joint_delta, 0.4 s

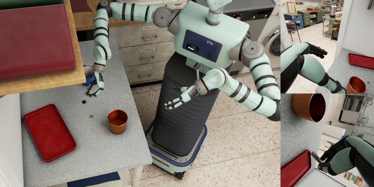R joints 38 83 -40 112 72 -44 -27, 530 -354 1072, 65 -39 -66, 38 91 -16, 5, tips 12 28 104, 17 46 105, 3 45 105. L joints 72 56 -45 125 78 -76 130, 455 17 1239, 6 -75 -65, -100 -8 0, 81, tips 13 10 103, 18 -89 104, 3 -89 105. Torso joints 335. Camera 1231 229 2277, -55 -25 -79, -50 86 7

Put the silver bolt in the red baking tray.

R461398551390289542631495t500503499i500497499m500498499
